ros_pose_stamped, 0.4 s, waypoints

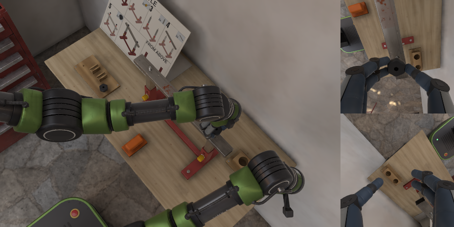R 664 -389 333, 0 0 -100, -82 58 0, 53, tips 0 -36 145, 12 35 147, -12 35 146. L 687 -158 315, -2 0 -100, 95 -31 -2, 26, tips 0 22 145, 12 -22 146, -12 -21 146. Base. Camera 299 -334 1270, 30 29 -91, 76 -65 4
right_pose: {position: {x: 0.6638, y: -0.3885, z: 0.3329}, orientation: {x: 0.460, y: -0.888, z: 0.000, w: 0.000}}
right_gripper: {position: 0.0534}
right_thumb: {thumb_x: 0.0000, thumb_y: -0.0358, thumb_z: 0.1452}
right_index: {index_x: 0.0115, index_y: 0.0349, index_z: 0.1467}
right_middle: {middle_x: -0.0115, middle_y: 0.0345, middle_z: 0.1462}
left_pose: {position: {x: 0.6865, y: -0.1578, z: 0.3155}, orientation: {x: -0.808, y: -0.589, z: 0.005, w: 0.007}}
left_gripper: {position: 0.0258}
left_thumb: {thumb_x: 0.0000, thumb_y: 0.0215, thumb_z: 0.1448}
left_index: {index_x: 0.0115, index_y: -0.0218, index_z: 0.1463}
left_middle: {middle_x: -0.0115, middle_y: -0.0209, middle_z: 0.1464}
base: {forward: 0.0000, left: 0.0000, turn_left: 0.000}

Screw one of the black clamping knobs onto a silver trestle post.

right_pose: {position: {x: 0.6636, y: -0.3883, z: 0.3328}, orientation: {x: 0.464, y: -0.886, z: -0.002, w: 0.001}}
right_thumb: {thumb_x: 0.0000, thumb_y: -0.0360, thumb_z: 0.1453}
right_index: {index_x: 0.0115, index_y: 0.0351, index_z: 0.1468}
right_middle: {middle_x: -0.0115, middle_y: 0.0340, middle_z: 0.1462}
left_pose: {position: {x: 0.6868, y: -0.1589, z: 0.3090}, orientation: {x: -0.808, y: -0.589, z: 0.005, w: 0.007}}
left_gripper: {position: 0.0110}
left_thumb: {thumb_x: 0.0000, thumb_y: 0.0081, thumb_z: 0.1406}
left_index: {index_x: 0.0115, index_y: -0.0091, index_z: 0.1423}
left_middle: {middle_x: -0.0115, middle_y: -0.0099, middle_z: 0.1429}
base: {forward: 0.0005, left: -0.0003, turn_left: 0.000}
